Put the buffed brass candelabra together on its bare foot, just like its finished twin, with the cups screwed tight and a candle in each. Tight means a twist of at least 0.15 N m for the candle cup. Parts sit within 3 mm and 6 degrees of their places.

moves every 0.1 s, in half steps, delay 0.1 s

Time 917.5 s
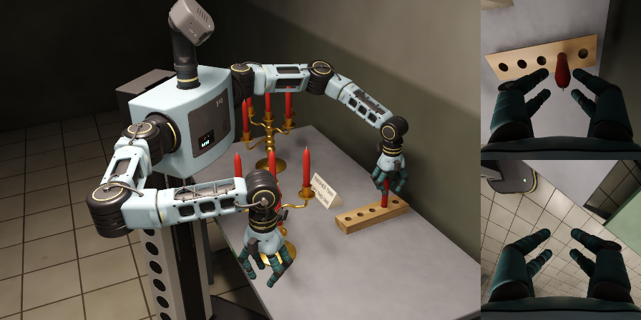C530 R503692458499600500583500444028t519478631i519522631m481522631r481478631e426643458 L611737601500600500597500524034t519525631i519474631m481475631r481525631e557651646

L497500499500500500500
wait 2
Lt500495500i500506500m500505500r500495500
hold
Lt500495500i500506500r500495500
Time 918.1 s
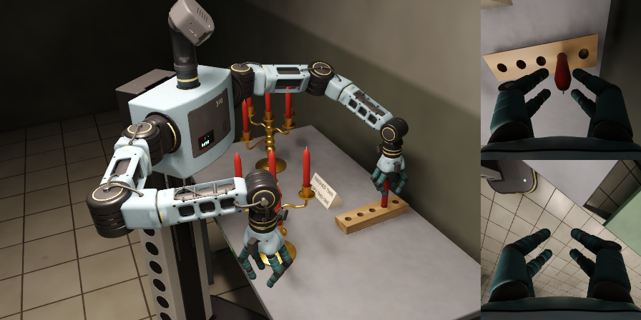C530 R503692458499600500583500444028t519478631i519522631m481522631r481478631e426643458 L611737601500600500597500524029t519522631i519477631m481477631r481523631e557652646

Lt500495500i500506500m500505500r500495500
Lt500495500i500506500r500495500
Lt500495500i500506500m500504500r500495500
Lt500501500i500501499m500504500r500495500
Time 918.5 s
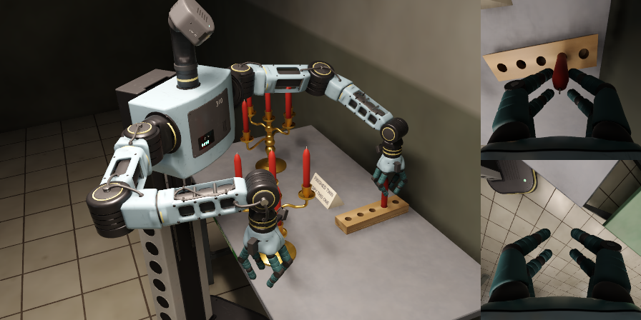C530 R503692458499600500583500444028t519478631i519522631m481522631r481478631e426643458 L611737601500600500597500524018t519517631i519483632m481483631r481517631e557652646

Lt500501500m500504500r500495500
Lm500504500r500495500
Lm500504500r500495500
Lm500504500r500495500
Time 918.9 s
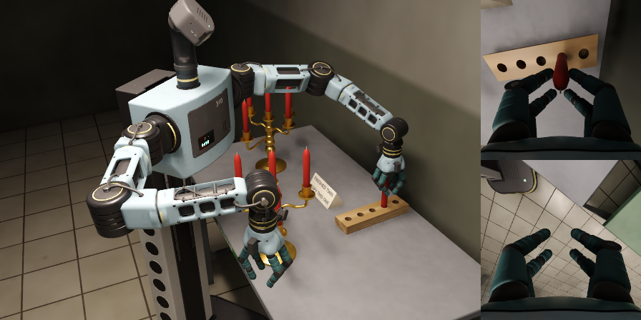C530 R503692458499600500583500444028t519478631i519522631m481522631r481478631e426643458 L611737601500600500597500524019t519518631i519483631m481487631r481511631e557652646

Li500500501m500504500r500495500
Lm500504500r500495500
Lm500504500
Li500500499m500505500
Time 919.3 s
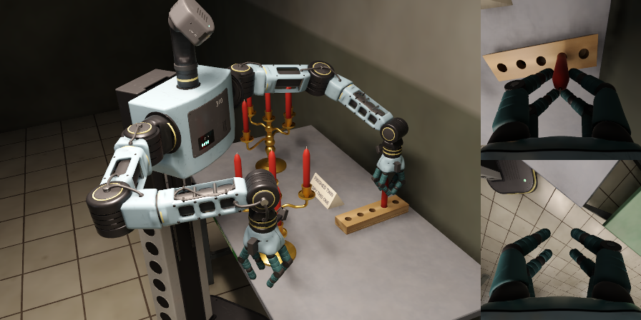C530 R503692458499600500583500444028t519478631i519522631m481522631r481478631e426643458 L611737601500600500597500524019t519518631i519482632m481491631r481506631e557652646

Lt500496499i500507498m500504498r500495498
Lt500490497i500516494m500513494r500486493
Lt500484494i500524490m500521488r500478487
L496496502t500484493i500525489m500522487r500477486
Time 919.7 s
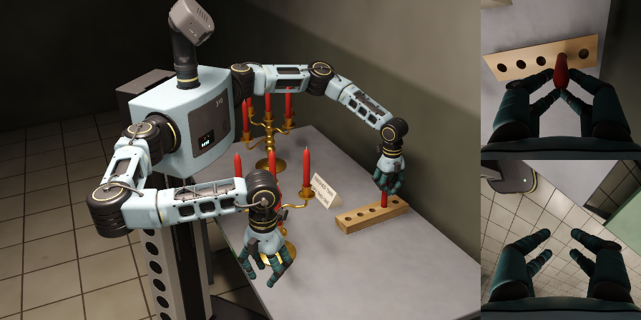C530 R503692458499600500583500444028t519478631i519522631m481522631r481478631e426643458 L611737601500600500597500524014t519516631i519485631m481493631r481504631e557652646

L496482502t500484493i500524488m500522487r500477486
L498464501t500486494i500521490m500519489r500480488
L497434499t500492497i500514494m500512494r500487493
L493410499t500493498i500512496m500510496r500489495e499462519
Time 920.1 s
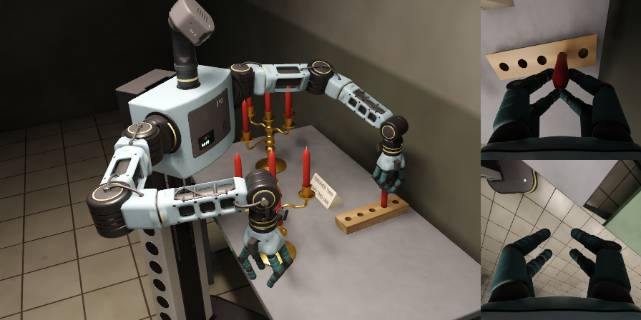C530 R503692458499600500583501444028t519478631i519522631m481522631r481478631e426643458 L611733601500600500597500524014t519516631i519485631m481494631r481504631e556650648

L479398491500496500500e494456526
L462400484500494500500t500491497i500514494m500513494r500487493e493458529
L438416470501492502500t500489496i500517493m500515492r500484492e489466526
L417432461501492502500t500488495i500519492m500517491r500482490e488470527
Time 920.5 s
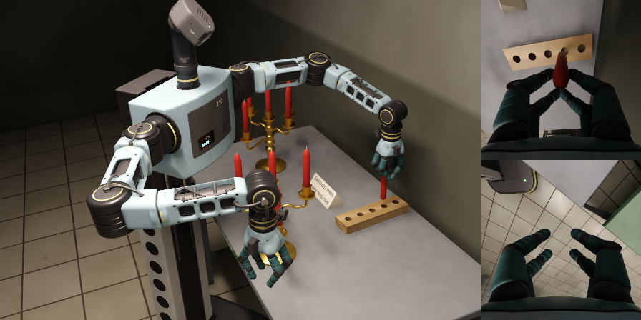C530 R503692458499600500583501444028t519478631i519522631m481522631r481478631e426643458 L607718599501600500596499527015t519516631i519485631m481493631r481504631e555643653

L404446455499492503500t500486494i500521490m500519489r500480488
L401452452499492503500t500485494i500524489m500521488r500478487
L413462459499492503500t500485494i500525488m500522487r500477486
L432470467
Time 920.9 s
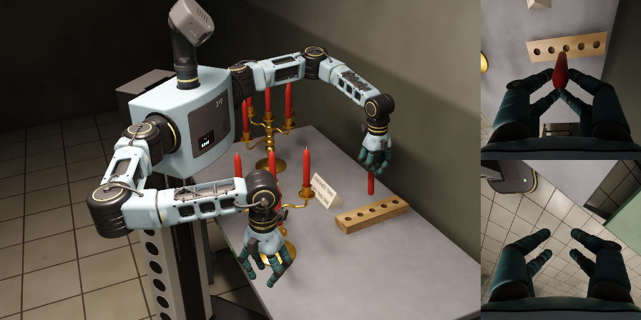C530 R503692458499600500583501444028t519478631i519522631m481522631r481478631e426643458 L593711592501600500595500531014t519515630i519485631m481494631r481504631e553640656

L455482481501496502500
hold
Lt500489496i500518492m500516492r500484491
Lt500494498i500512495m500510495r500489495
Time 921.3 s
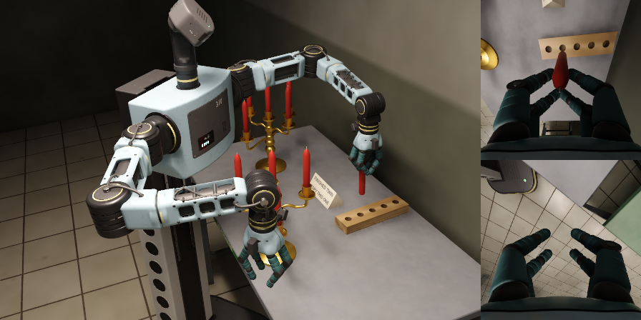C530 R503692458499600500583501444028t519478631i519522631m481522631r481478631e426643458 L588709589500600500595500532014t519515630i519485631m481494631r481504631e553640657

hold
Lt500493498
B499501501
B494506511
